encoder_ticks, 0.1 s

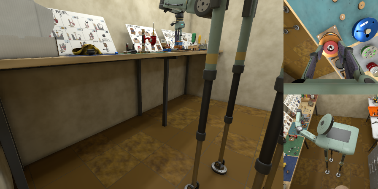R joints 2 107 93 67 74 93 -140, 730 -370 892, 0 0 -100, 95 -32 0, 44. Torso joints 587. Base. Camera -223 732 802, 78 -55 -30, -58 -81 -2
2069,3261,3110,2814,2884,3108,449,44,587,0,0,2048

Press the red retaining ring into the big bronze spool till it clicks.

2069,3251,3117,2815,2889,3100,451,36,586,0,0,2048
